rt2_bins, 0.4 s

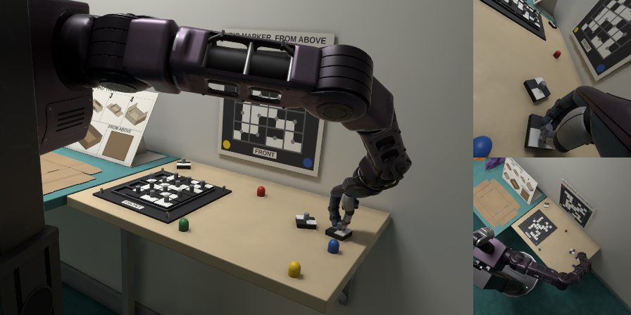R 358 -519 29, 0 -1 -100, 81 58 0, 6, tips 13 29 104, 20 48 105, 5 49 105, -8 34 55, -18 33 50. Base. Camera -483 -465 404, 94 21 -28, 23 -97 6

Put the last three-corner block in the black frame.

0 133 144 154 130 129 130 255 129 127 128 128 128 128 128 127 127 128 129 126 128 128 127 128 128 128
